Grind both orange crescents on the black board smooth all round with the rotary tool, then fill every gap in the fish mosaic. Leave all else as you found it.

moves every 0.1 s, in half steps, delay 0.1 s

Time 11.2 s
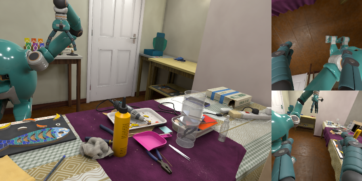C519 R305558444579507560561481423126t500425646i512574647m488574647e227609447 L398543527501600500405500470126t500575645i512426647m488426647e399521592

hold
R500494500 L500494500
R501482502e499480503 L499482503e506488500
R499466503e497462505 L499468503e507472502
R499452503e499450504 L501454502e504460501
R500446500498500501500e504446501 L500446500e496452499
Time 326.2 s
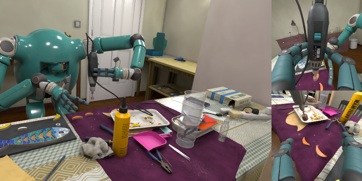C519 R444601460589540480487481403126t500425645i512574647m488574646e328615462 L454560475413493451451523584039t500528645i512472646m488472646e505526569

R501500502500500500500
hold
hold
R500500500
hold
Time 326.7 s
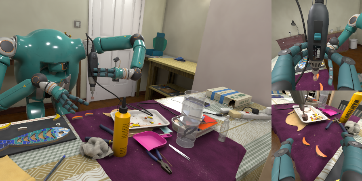C519 R444601460589540480487481403126t500425645i512574647m488574646e328615462 L454560475413493451451523584039t500528645i512472646m488472646e505526569

L498498501
hold
hold
hold
hold
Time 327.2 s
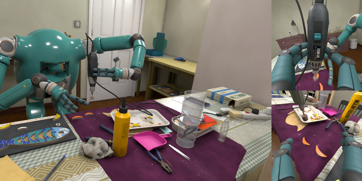C519 R444601460589541480487481403126t500425645i512574647m488574646e328615462 L454560475413493451451523584039t500528645i512472646m488472646e505526569

hold
hold
hold
hold
hold
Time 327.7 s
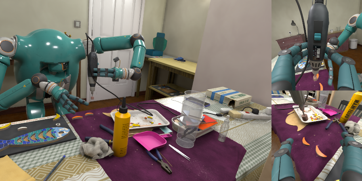C519 R444601460589541480487481403126t500425645i512574647m488574646e328615462 L454560475413493451451523584039t500528645i512472646m488472646e505526569

hold
hold
hold
hold
hold
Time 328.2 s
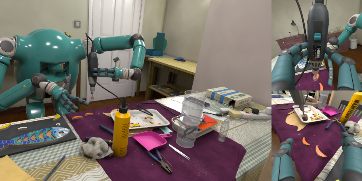C519 R444601460589541480487481403126t500425645i512574647m488574646e328615462 L454560475413493451451523584039t500528645i512472646m488472646e505526569

hold
hold
hold
hold
hold
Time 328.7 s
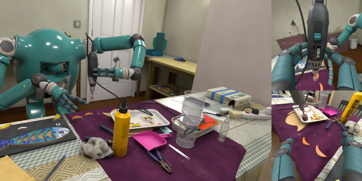C519 R444601460589541480487481403126t500425645i512574647m488574646e328615462 L454560475413493451451523584039t500528645i512472646m488472646e505526569

hold
hold
hold
hold
hold
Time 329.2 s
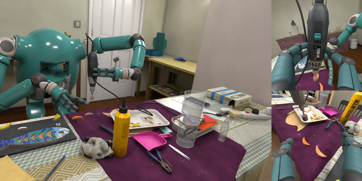C519 R444601460589541480487481403126t500425645i512574647m488574646e328615462 L454560475413493451451523584039t500528645i512472646m488472646e505526569

hold
hold
hold
hold
hold
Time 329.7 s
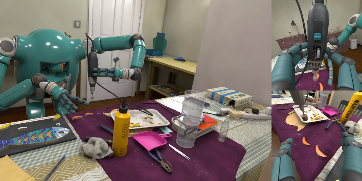C519 R444601460589541480487481403126t500425645i512574647m488574646e328615462 L454560475413493451451523584039t500528645i512472646m488472646e505526569

hold
hold
hold
hold
hold
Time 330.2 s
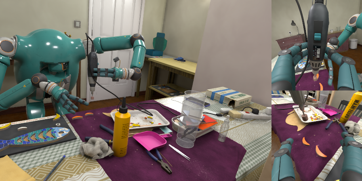C519 R444601460589541480487481403126t500425645i512574647m488574646e328615462 L454560475413493451451523584039t500528645i512472646m488472646e505526569

hold
hold
hold
hold
hold
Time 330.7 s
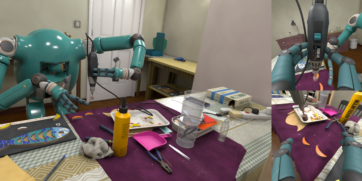C519 R444601460589541480487481403126t500425645i512574647m488574646e328615462 L454560475413493451451523584039t500528645i512472646m488472646e505526569

hold
hold
hold
hold
hold
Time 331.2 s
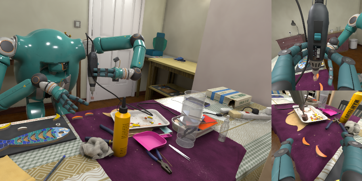C519 R444601460589541480487481403126t500425645i512574647m488574646e328615462 L454560475413493451451523584039t500528645i512472646m488472646e505526569

hold
hold
hold
hold
hold
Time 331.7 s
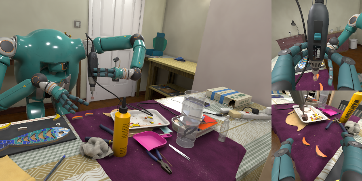C519 R444601460589541480487481403126t500425645i512574647m488574646e328615462 L454560475413493451451523584039t500528645i512472646m488472646e505526569

hold
hold
hold
hold
hold
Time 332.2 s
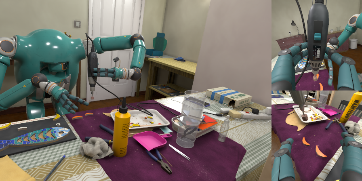C519 R444601460589541480487481403126t500425645i512574647m488574646e328615462 L454560475413493451451523584039t500528645i512472646m488472646e505526569

hold
hold
hold
hold
hold
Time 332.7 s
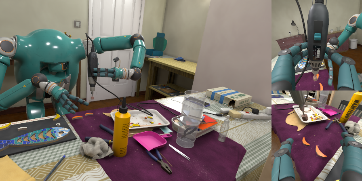C519 R444601460589541480487481403126t500425645i512574647m488574646e328615462 L454560475413493451451523584039t500528645i512472646m488472646e505526569

hold
hold
hold
hold
hold
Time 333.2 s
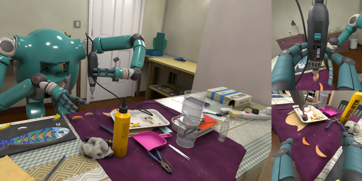C519 R444601460589541480487481403126t500425645i512574647m488574646e328615462 L454560475413493451451523584039t500528645i512472646m488472646e505526569

hold
hold
R500494494489516499500 L501502491506500504500
R501490485480534498500 L506508481513500506500
R503490482478540497500e543530547 L509516470522502509500
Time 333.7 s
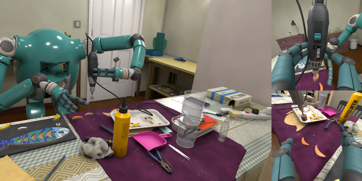C519 R444601459588540475483478404126t500425645i512574647m488574646e330616464 L454561475413493451451521584039t500528645i512472646m488472646e505526568

R501496483478538499500e537524542 L512522460527500512500
R499506490485526499500 L513524456530500513500
R499514496 L513522456530500513500
L513524456531500511500
L511524458529500511500
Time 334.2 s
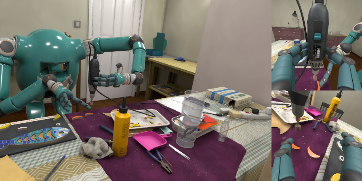C519 R444601455578533447458465416126t500425645i512574647m488574646e337622474 L457567464413496450451495587039t500528645i512472646m488472646e504528556

L508524468523500511500
L506526479517500507500
L503530491509500503500
L499530498
L499526503500498500500
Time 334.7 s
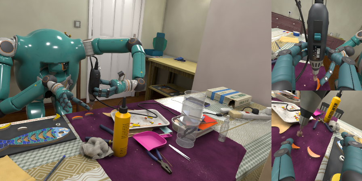C519 R444601455579533447458465416126t500425645i512574647m488574646e336622474 L459574457413500450452474584039t500528645i512472646m488472646e502532547

L497518503
L497508503
hold
hold
hold
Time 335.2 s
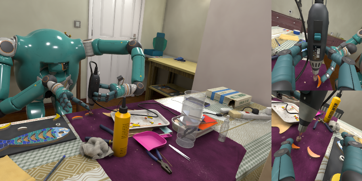C519 R444601455579533447458465416126t500425645i512574647m488574646e336622474 L459579457414500450451474583039t500528645i512472646m488472646e502534547

hold
hold
hold
hold
hold
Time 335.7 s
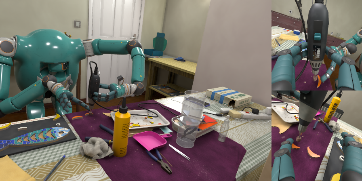C519 R444601455579533447458465416126t500425645i512574647m488574646e336622474 L459579457414500450451474583039t500528645i512472646m488472646e502534547

hold
hold
hold
hold
hold
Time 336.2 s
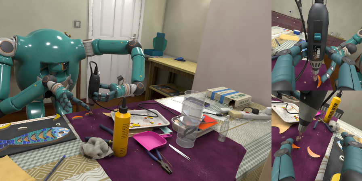C519 R444601455579533447458465416126t500425645i512574647m488574646e336622474 L459579457414500450451474583039t500528645i512472646m488472646e502534547

hold
hold
hold
hold
hold
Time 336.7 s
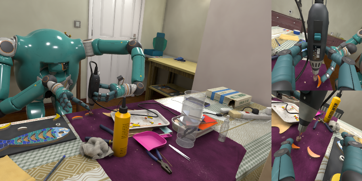C519 R444601455579533447458465416126t500425645i512574647m488574646e336622474 L459579457414500450451474583039t500528645i512472646m488472646e502534547

hold
hold
hold
hold
hold
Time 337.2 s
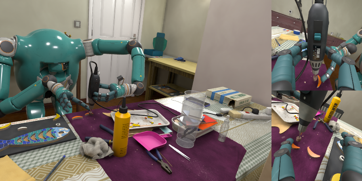C519 R444601455579533447458465416126t500425645i512574647m488574646e336622474 L459579457414500450451474583039t500528645i512472646m488472646e502534547

hold
hold
hold
hold
hold
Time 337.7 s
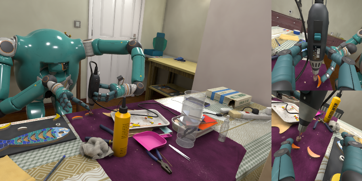C519 R444601455579533447458465416126t500425645i512574647m488574646e336622474 L459579457414500450451474583039t500528645i512472646m488472646e502534547

hold
hold
hold
hold
R500504500
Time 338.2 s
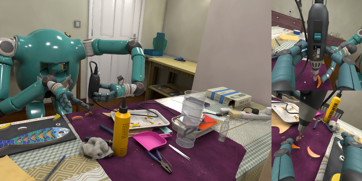C519 R444601455579533447458465416126t500425645i512574647m488574646e336622474 L459579457414500450451474583039t500528645i512472646m488472646e502534547

R502508499
R500512500
R500514500
R497514499
R497514499
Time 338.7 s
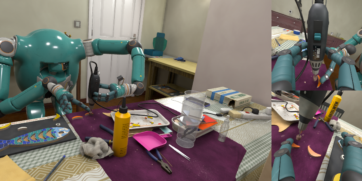C519 R444603455579533447458465416126t500425645i512574647m488574646e335622475 L459579457414500450451474583039t500528645i512472646m488472646e502534547

R497512499
R497516499t500499500
R497518499499502503500
R497518497
R497518497
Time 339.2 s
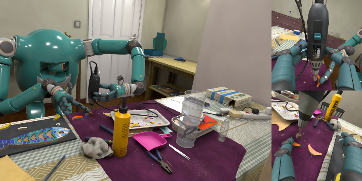C519 R443605455579531448457467416126t500426646i512574647m488574646e333623476 L459579457414500450451474583039t500528645i512472646m488472646e502534547

Rt500497499
hold
Rt500496498
hold
hold
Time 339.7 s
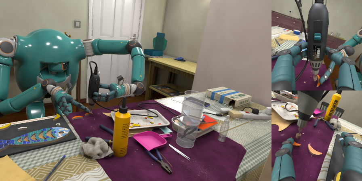C519 R443605455579531448457468416126t500426646i512574647m488574646e333623476 L459579457414500450451474583039t500528645i512472646m488472646e502534547

Rt500496498
hold
Rt500496498
Rt500495498
hold
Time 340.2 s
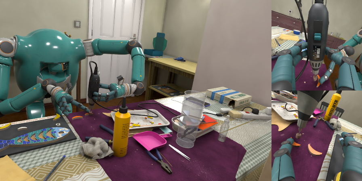C519 R443605455579531447457468416126t500426646i512574647m488574646e333623477 L459579457414500450451474583039t500528645i512472646m488472646e502534547

hold
hold
hold
hold
hold
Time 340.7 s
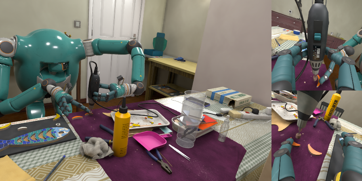C519 R443605455579531447457468416126t500425645i512574647m488574646e333623477 L459579457414500450451474583039t500528645i512472646m488472646e502534547

hold
Rt500495498
hold
hold
hold
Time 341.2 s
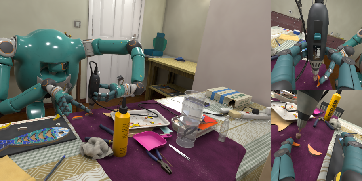C519 R443605455579531447457468416126t500425645i512574647m488574646e333623477 L459579457414500450451474583039t500528645i512472646m488472646e502534547

hold
hold
Rt500495498
hold
hold
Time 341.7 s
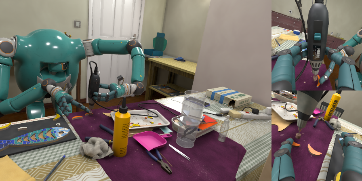C519 R443605455579531447457468416126t500425645i512574647m488574646e333623477 L459579457414500450451474583039t500528645i512472646m488472646e502534547

hold
hold
hold
hold
Rt500494498
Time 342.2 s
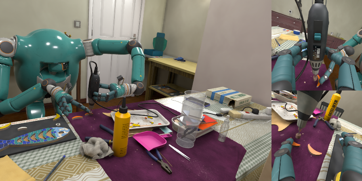C519 R443605455579531447457468416126t500425646i512574647m488574646e333623477 L459579457414500450451474583039t500528645i512472646m488472646e502534547

hold
hold
hold
Rt500495497
hold
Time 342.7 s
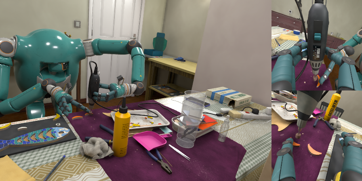C519 R443605454579531447457468416126t500425646i512574647m488574646e333623477 L459579457414500450451474583039t500528645i512472646m488472646e502534547

hold
hold
hold
hold
hold
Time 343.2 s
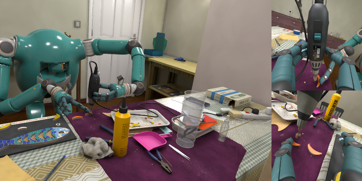C519 R443605454579531447457468416126t500425646i512574647m488574646e333623477 L459579457414500450451474583039t500528645i512472646m488472646e502534547

hold
hold
hold
hold
Rt500495497
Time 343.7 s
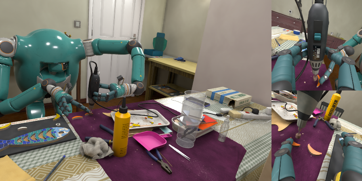C519 R443605454579531447457468416126t500425646i512574647m488574646e333623477 L459579457414500450451474583039t500528645i512472646m488472646e502534547

hold
hold
L492498496
L485498492
Rt500496499 L473498488e496494487
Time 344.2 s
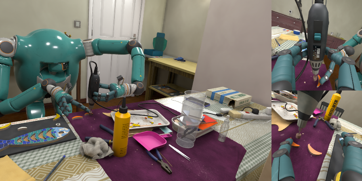C519 R443605455579531447457468416126t500424645i512574647m488574646e333623477 L458579457414500450451474583039t500528645i512472646m488472646e502534547

L466500486e494496483
L469502489e495500485
L477506493
L489508497
Rt500497499 L499512503
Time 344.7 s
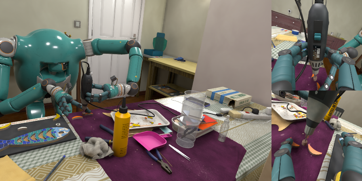C519 R443605455579531448457468416126t500424645i512574647m488574646e333623476 L451580455414500450451474583039t500528645i512472646m488472646e501534544

L504508505
L506502504
L508500504
Rt500497498 L507500502
L505498503
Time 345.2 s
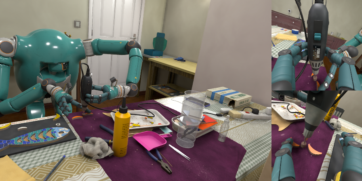C519 R443605455579531448457468416126t500424646i512574647m488574646e333623476 L451581456414500450451474583039t500528645i512472646m488472646e501535544

L503498501
hold
hold
hold
hold
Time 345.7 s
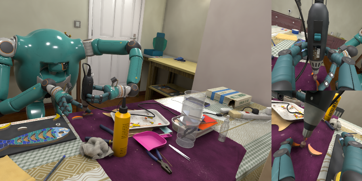C519 R443605455579531448457468416126t500425645i512574647m488574646e333623476 L452581456414500450451474583039t500528645i512472646m488472646e501535544

hold
hold
hold
hold
Rt500498499
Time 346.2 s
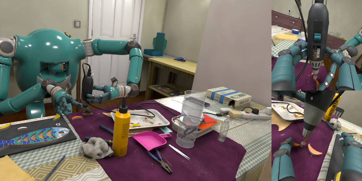C519 R443605455579531448457468416126t500424645i512574647m488574646e333623476 L452581456414500450451474583039t500528645i512472646m488472646e501535544

hold
hold
Rt500498500 L501498502
hold
L500500500
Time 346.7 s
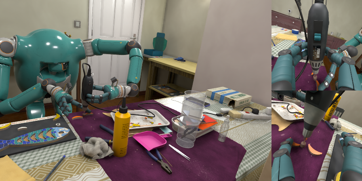C519 R443605455579531448457468416126t500425645i512574647m488574646e333623476 L452581456414500450451474583039t500528645i512472646m488472646e501535545

hold
L500500500
L500498500
hold
Rt500497498 L500498500
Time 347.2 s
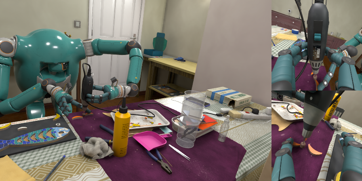C519 R443605455579531448457468416126t500425646i512574647m488574646e333623476 L452581457414500450451474583039t500528645i512472646m488472646e501535545

hold
hold
L500498500
Rt500497499
L498500501
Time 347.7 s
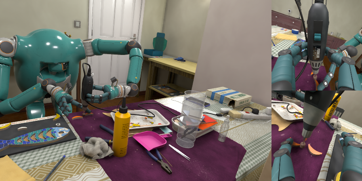C519 R443605455579531448457468416126t500425645i512574647m488574646e333623476 L452581457414500450451474583039t500528645i512472646m488472646e501535545

hold
R499516498
L501498502
hold
hold
